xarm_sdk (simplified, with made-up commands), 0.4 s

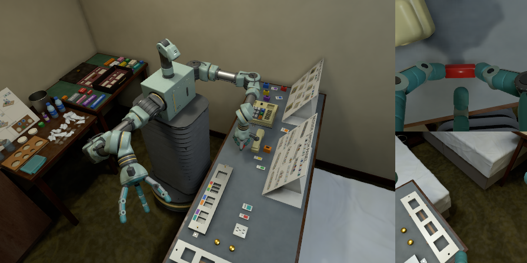R 485 -684 436, 76 -43 -49, -64 -63 -44, 142, tips 0 -82 147, 71 41 147, -71 41 147. L 490 21 56, 0 0 -100, 40 -92 0, 29, tips 0 25 146, 22 -15 146, -14 -8 143. Base. Camera 876 -893 1182, -42 56 -71, 83 56 -6
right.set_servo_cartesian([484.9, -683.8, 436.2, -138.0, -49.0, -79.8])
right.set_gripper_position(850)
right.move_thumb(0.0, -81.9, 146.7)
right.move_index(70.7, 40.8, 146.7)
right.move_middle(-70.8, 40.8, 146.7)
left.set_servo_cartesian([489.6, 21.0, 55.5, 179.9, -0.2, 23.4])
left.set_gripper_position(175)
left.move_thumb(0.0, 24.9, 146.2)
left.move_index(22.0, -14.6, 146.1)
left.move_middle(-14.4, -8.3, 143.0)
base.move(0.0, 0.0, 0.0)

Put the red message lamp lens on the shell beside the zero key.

right.set_servo_cartesian([484.6, -682.8, 437.1, -138.0, -49.1, -79.8])
right.move_thumb(0.0, -81.8, 146.7)
right.move_middle(-70.7, 40.8, 146.8)
left.set_servo_cartesian([440.2, 125.6, 89.7, 180.3, 0.0, 28.7])
left.set_gripper_position(84)
left.move_thumb(0.0, 17.2, 143.4)
left.move_index(15.3, -5.2, 142.7)
left.move_middle(-13.9, -8.1, 142.9)
